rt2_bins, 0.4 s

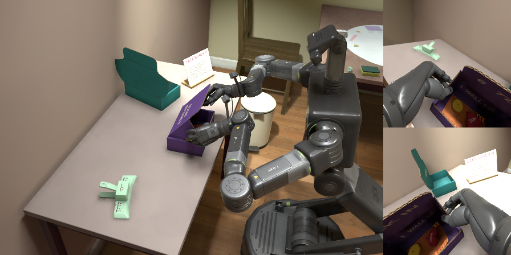R 531 -112 920, 65 46 -61, 58 -82 0, 10, tips 14 34 125, 22 61 128, 4 56 125, -12 51 121, -28 52 109. L 532 108 921, 65 -46 -60, -58 -81 -1, 4, tips 13 -35 125, 22 -56 127, 4 -52 125, -12 -46 121, -28 -49 110. Base. Camera 269 1179 1861, 18 -75 -64, -97 -25 2

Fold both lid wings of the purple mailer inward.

0 128 128 128 128 128 128 128 129 111 128 127 145 125 128 145 128 128 150 129 128 147 128 128 128 128 128 128 128 255 128 129 129 128 128 128 128 128 128 128 128 128 128 128 128 128 128 128
